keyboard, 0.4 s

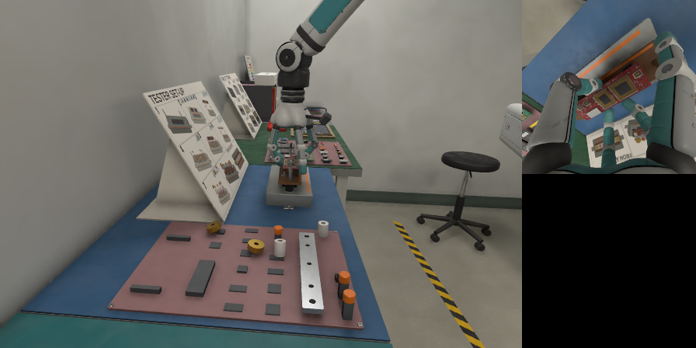R 80 242 831, 1 100 0, -100 1 8, 44, tips 0 -31 147, 95 -31 142, 18 23 147, -17 24 146, -96 -31 142. Camera 322, 1 32 95, 100 -2 0

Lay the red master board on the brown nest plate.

> a2 f5 w1 e1 l1 x15
